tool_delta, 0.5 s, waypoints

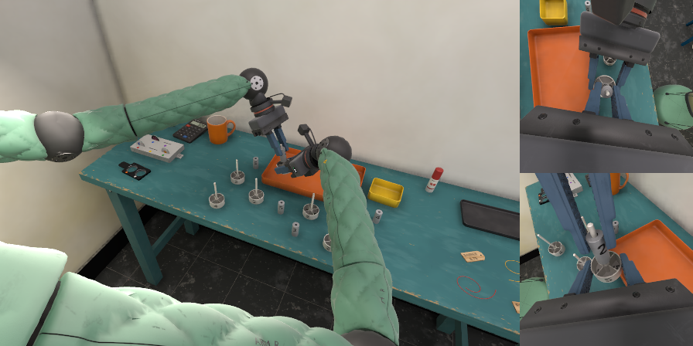R 81 607 735, -53 65 54, 68 -6 73, 48. L 68 551 742, 42 85 -33, -68 5 -73, 19. Camera 1541, 0 66 75, 100 0 0

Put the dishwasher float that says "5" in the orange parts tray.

R501500500500499500489 L496501512500500500490
